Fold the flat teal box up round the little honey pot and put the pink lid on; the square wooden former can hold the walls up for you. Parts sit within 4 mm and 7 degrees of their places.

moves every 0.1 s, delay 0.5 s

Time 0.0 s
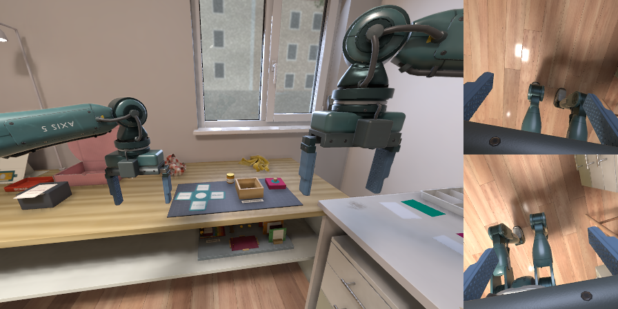C517 R546537314501600500600499506110e604497270 L444560342500600500600500506110e398517285 E497518

hold
B503499501
B510497505
B519495511
B530492517
B539490521
B547487525
B554486529
B560485532
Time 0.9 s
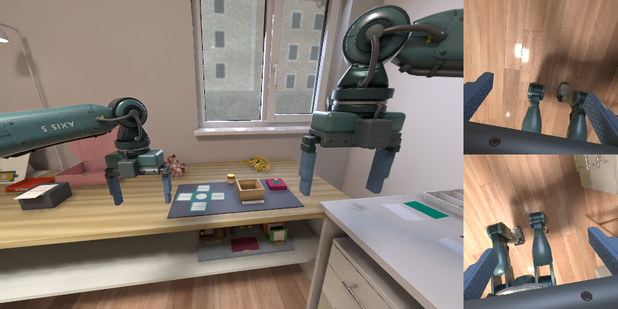C517 R546537314501600500600499506110e604497268 L444560342500600500600500506110e398517284 E497518

B563484534
B565483535
B567483536
B566483536
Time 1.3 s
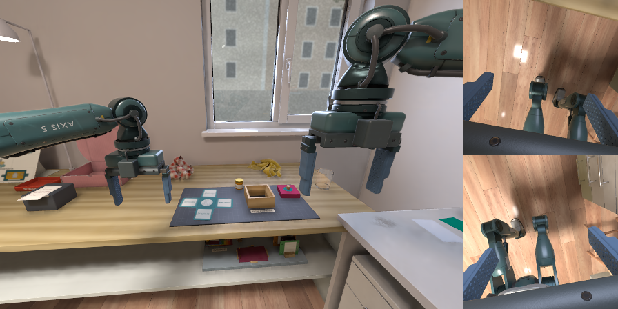C517 R546537314501600500600499506110e604497265 L444560342500600500600500506110e398517283 E497518

B564484535
B560485532
B556486530
B549487527
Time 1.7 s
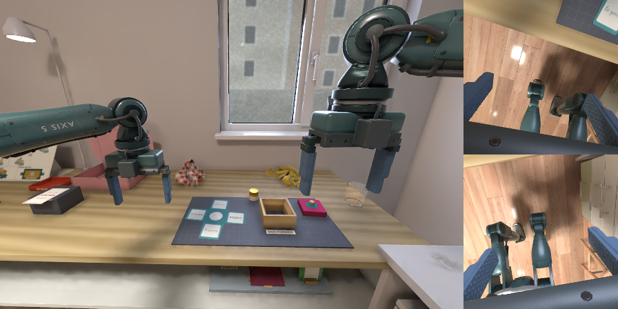C517 R546537314501600500600499506110e604497264 L444560342500600500600500506110e398517282 E497518

B541489523
B532491517
B523494512
B513497507
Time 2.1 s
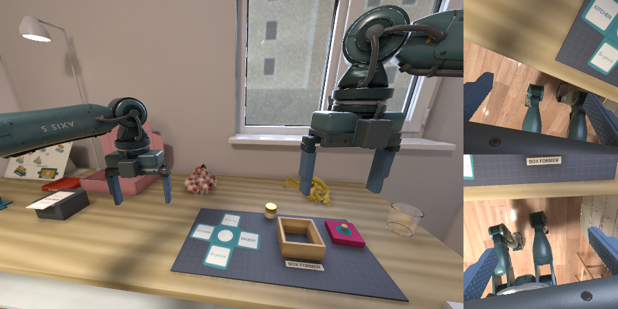C518 R546537314501600500600499506110e604497266 L444560342500600500600500506110e398517283 E497518

hold
hold
hold
hold
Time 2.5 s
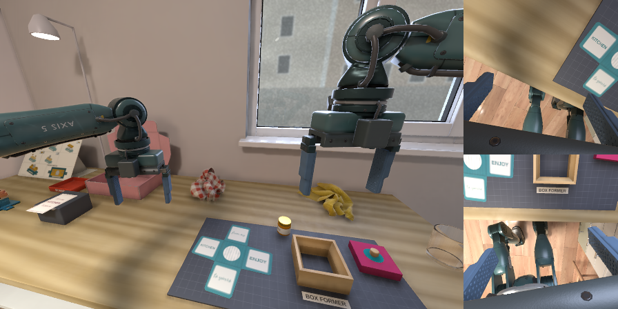C518 R546537314501600500600499506110e604497268 L444560342500600500600500506110e398517284 E497518

hold
hold
E500501
E500514
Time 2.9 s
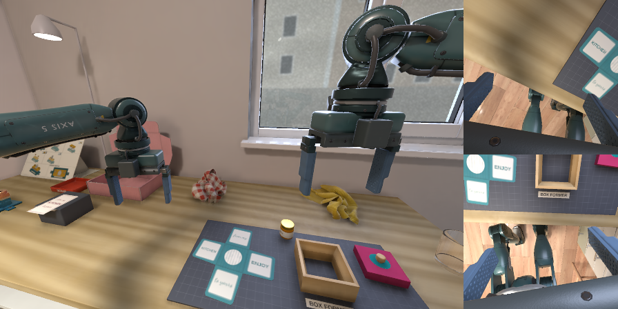C517 R546537314501600500600499506110e604497270 L444560342500600500600500506110e398517285 E497518

E500541
E500570
E500588
E500584
E500560
hold
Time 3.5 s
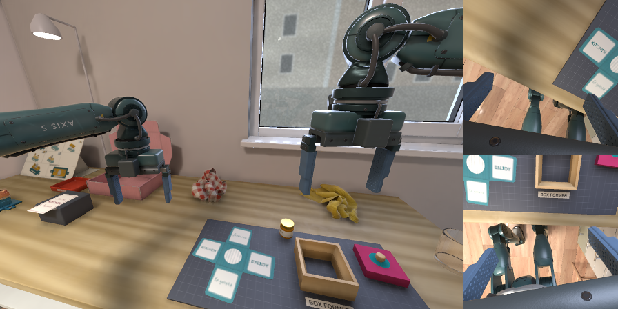C519 R546536314501600500600499506110e604496270 L444560342500600500600500506110e398516285 E497519

hold
hold
hold
hold
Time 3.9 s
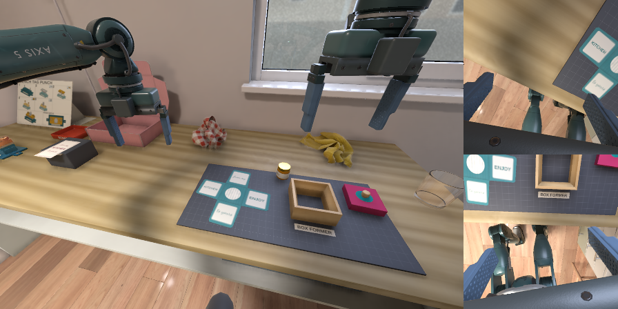C539 R546529316501600500600499506110e604489272 L444552345500600500600500506110e398509287 E497539

hold
L510507501500503500482
L521515503500506500500
L533524505500507500500
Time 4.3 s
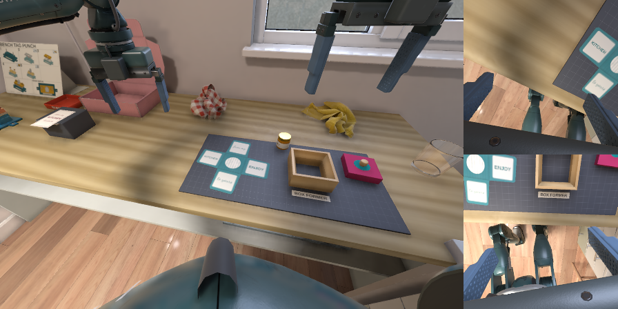C543 R546527317501600500600499506110e604487272 L444551345500600500600500506110e398508288 E497543

L541529506500507500500
L546533506500508500500
L546533506500507500500
L546533507500507500500e533511519
L546533507500507499500e536511518
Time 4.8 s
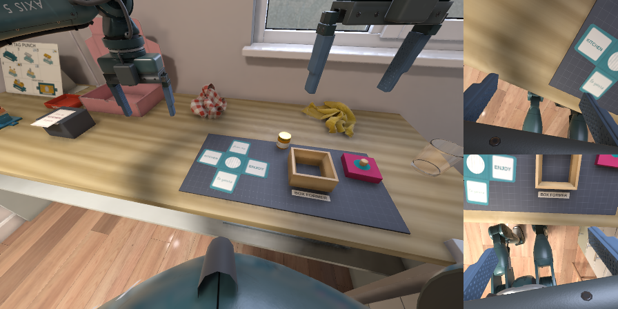C543 R546527317501600500600499506110e604487272 L454558347500600500600500498092e402510292 E497543

L545532506501507499500
L545532506501507500500
L546533507500507500500
L544531506500507500500
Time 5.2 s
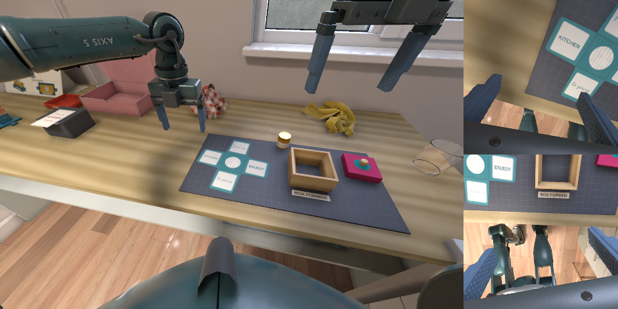C543 R546527317501600500600499506110e604487272 L472571349499600499599501488092e415515301 E497543

L533524505501507499500
L519514503501507499500
L509506502
hold
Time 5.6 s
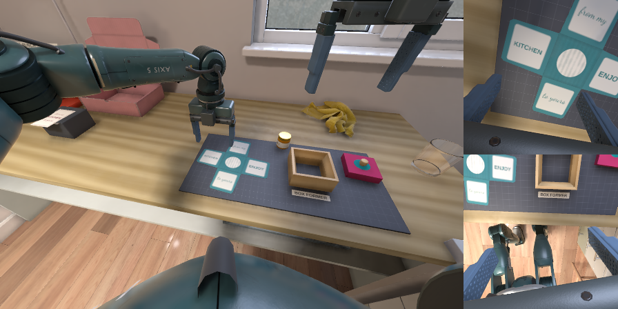C543 R546527317501600500600499506110e604487272 L494587353499600499597500477092e432522308 E497543

L500500500500500500500
hold
L499502500
L499509500
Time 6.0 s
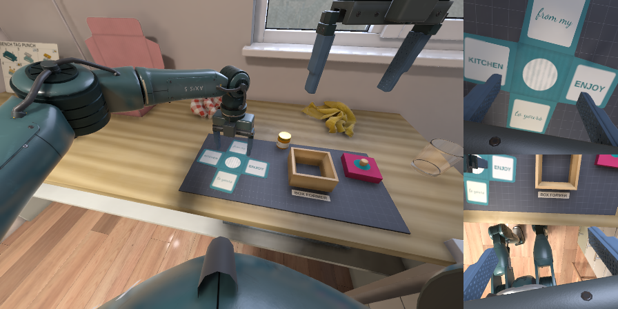C543 R546527317501600500600499506110e604487272 L501592354500600500595500469092e442527309 E497543

L498518500
L498526499
L498528499
L498523500
L498514499
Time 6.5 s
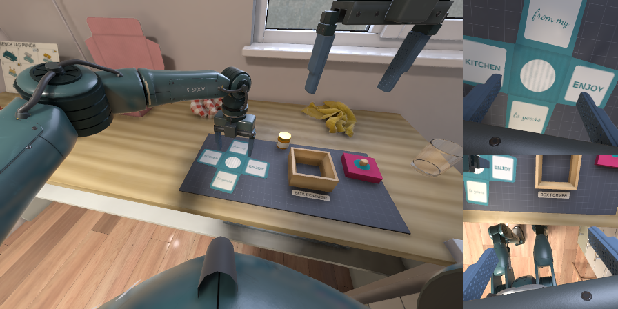C543 R546527317501600500600499506110e604487272 L501593354500600500595500469092e442528309 E497543

L498506493500499500500
L496506484500498500500
L494506473499497500500
L492506465499497500500e480491498
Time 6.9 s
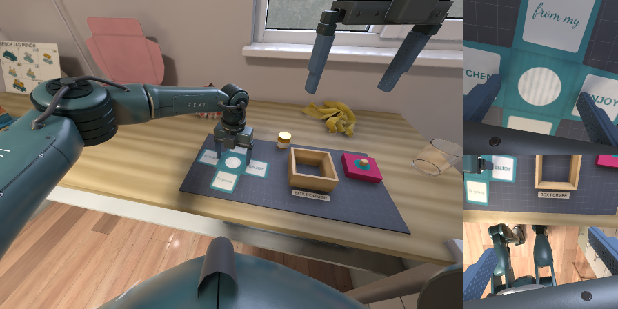C543 R546527317501600500600499506110e604487272 L500604354500600500595500469092e442534310 E497543

L492506462499497500500
L492506462
L492506462498498500500
L491506463498497500500
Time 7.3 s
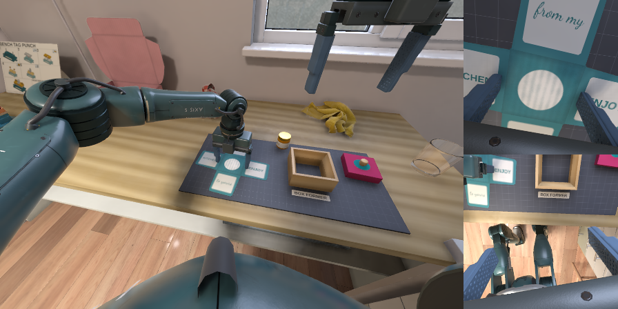C543 R546527317501600500600499506110e604487272 L499604348500600501596500472092e437532310 E497543

L493506468498496500500
L494505476498497500500
L497497487498498498500
L499489495499498496500
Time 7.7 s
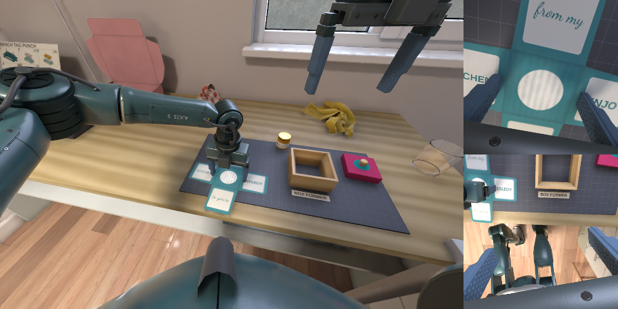C543 R546528317501600500600499506110e604487272 L496605334500600502597500475092e429528308 E497543

L500480498500496490500
L499478495500495485460
L496481491500494483460e461499485
L495485486499494482460e459502482
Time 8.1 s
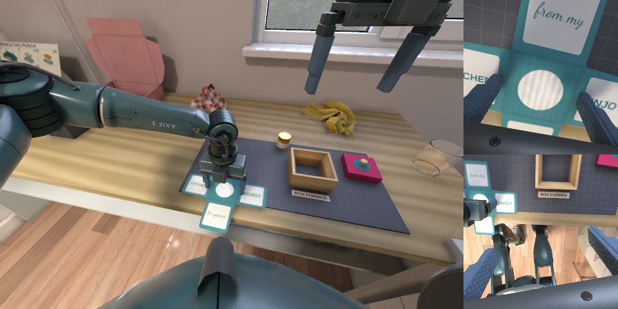C543 R546528317501600500600499506110e604487272 L494604324500600500598500479092e424526307 E497543

L494488483499494482460
L493491480500495483460
L492494478500495483500
R500501501500501500460 L492496478500494483500
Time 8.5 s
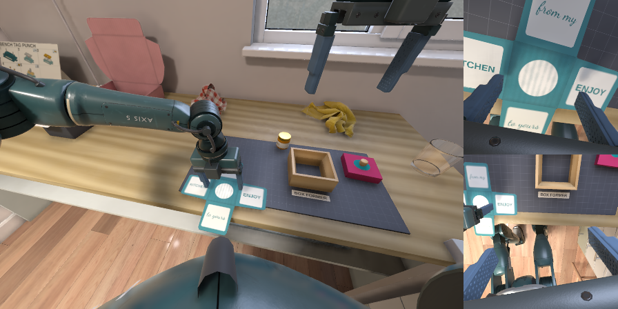C543 R546527317501600500600499506110e604487272 L493596322519598501597481485079e412525303 E497543

R500508509500507500460 L491497477499494482500
R501516519500514500460 L491498476499495482500
R502526532500517500460 L490500477500495483500
R502533540500518500467e489505520 L490501477500494483500
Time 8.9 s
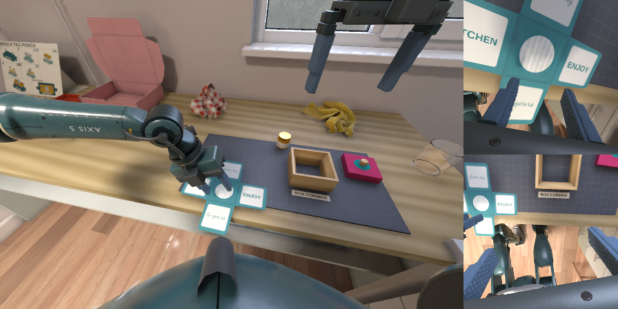C543 R546527317501600500600499506110e604487272 L490592314544590504590456493043e395529293 E497543

R502536544500518500500e487506522 L491503479499494483500
R502536545501518500500e488514527 L492506480499495482500
R503536544501517500500e490520530 L493508482500495482500
R503536544500517500500e487519528 L493510484500495483500
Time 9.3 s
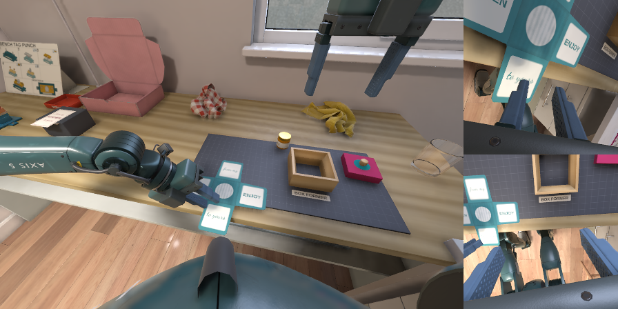C543 R547534325500600500599500489083e603489276 L486591304565575508576435500030e380537278 E497543

R502531538501515500500e486516524 L495511489500495485500
R501526532501513500500e490519521 L497512494500496488500
R501522528501511501500e492519519 L498512496500496490500
R502519522500509501500 L499509498500497491500
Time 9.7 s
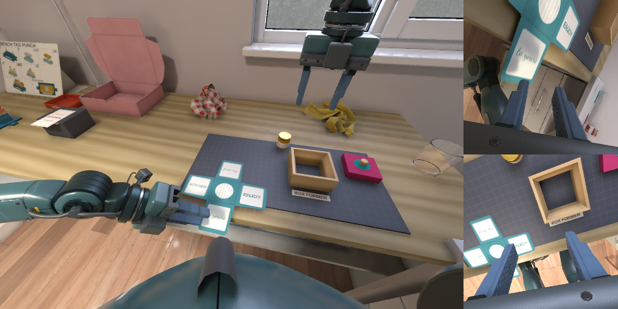C543 R548549343501600499593499463059e597494288 L483593295582556514555417506030e370544260 E497543

R501514516500507500500 L500507500500498493500e501523484
R500511514501505500500 L500506501501499495500e502523484
R500511513501505500500 L502506500501499495500e504524485
R501511513500505500500 L505504499500500494500e506528483
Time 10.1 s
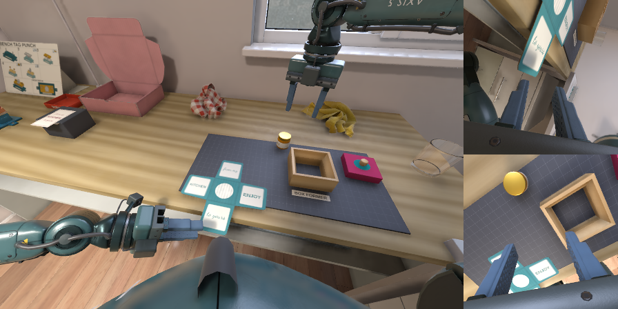C543 R549562359500600499583500444059e592502297 L481599291590538520537407510030e368551251 E497543

R501511513500505500500 L504504500500499494500e508531478
R501514515500506500500 L500507504500497494500e511534471
R501527521500511500500 L505508511500495490500e523551466
R501538524500516500500 L511508517499494486488e538564464
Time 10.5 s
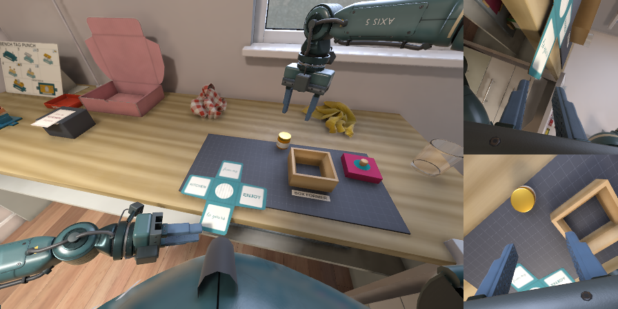C543 R549566364500600500578500438059e589505301 L481601292592531522530405510030e369560244 E497543

R501536517500518500500 L515506520499494486500e540556475
R500522507501516500500e500516506 L514502517500496490500e532537490
R500510501501509500500 L509500510500498495500e517518498
Le505506499
